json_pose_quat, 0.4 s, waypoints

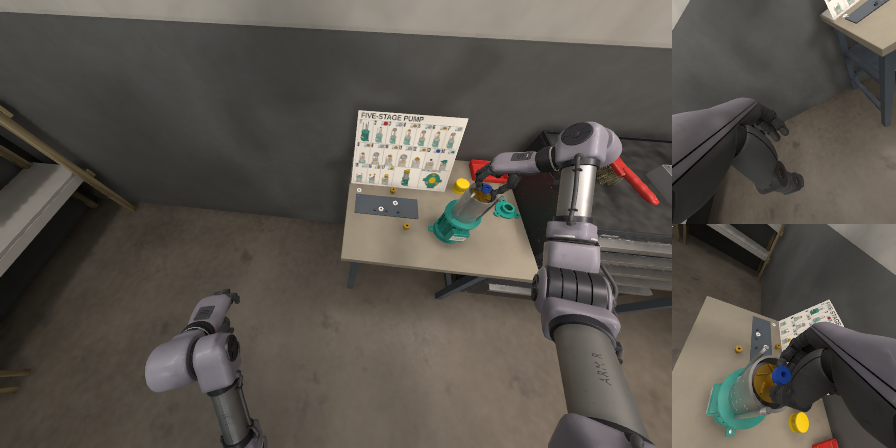R 580 -522 1037, 0 -1 -100, 68 73 0, 26, tips 15 26 124, 22 67 125, 5 67 125, -11 40 66, -27 37 59. L 347 262 915, -1 6 -100, -100 2 1, 59, tips 15 -10 125, 24 -84 126, 5 -84 125, -14 -85 122, -36 -84 109. Base. Camera 225 -9 1574, 48 -7 -87, -14 -99 0
{"right": {"position": [0.580, -0.522, 1.037], "rotation": [0.002, 0.365, 0.931, -0.003], "gripper": 0.026, "thumb": [0.015, 0.026, 0.124], "index": [0.022, 0.067, 0.125], "middle": [0.005, 0.067, 0.125], "ring": [-0.011, 0.040, 0.066], "little": [-0.027, 0.037, 0.059]}, "left": {"position": [0.347, 0.262, 0.915], "rotation": [0.015, -0.700, 0.714, 0.024], "gripper": 0.059, "thumb": [0.015, -0.010, 0.125], "index": [0.024, -0.084, 0.126], "middle": [0.005, -0.084, 0.125], "ring": [-0.014, -0.085, 0.122], "little": [-0.036, -0.084, 0.109]}, "base": [0.000, 0.000, 0.000]}

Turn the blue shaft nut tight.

{"right": {"position": [0.580, -0.521, 1.038], "rotation": [0.003, 0.181, 0.984, 0.001], "gripper": 0.020, "thumb": [0.015, 0.031, 0.124], "index": [0.022, 0.070, 0.125], "middle": [0.005, 0.063, 0.125], "ring": [-0.012, 0.040, 0.066]}, "left": {"position": [0.346, 0.262, 0.915], "rotation": [0.015, -0.700, 0.714, 0.025], "gripper": 0.060, "thumb": [0.015, -0.009, 0.125]}}
